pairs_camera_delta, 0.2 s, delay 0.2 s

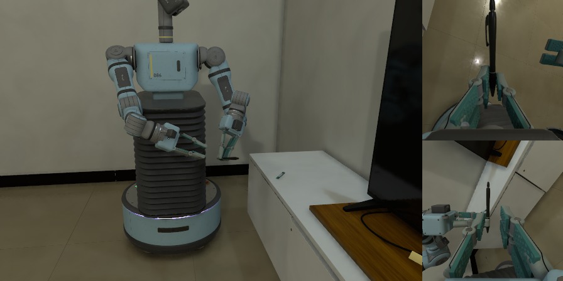R -38 34 1115, 88 36 29, -30 92 -24, 26. L 44 55 1201, -30 93 -24, -82 -37 -44, 10. Camera 963, 0 -96 -28

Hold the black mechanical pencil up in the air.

R: position x=+27 y=+11 z=+9 | L: position x=-55 y=-10 z=-24 rotation rx=-5.2 ry=+8.6 rz=+2.6 grip=-10
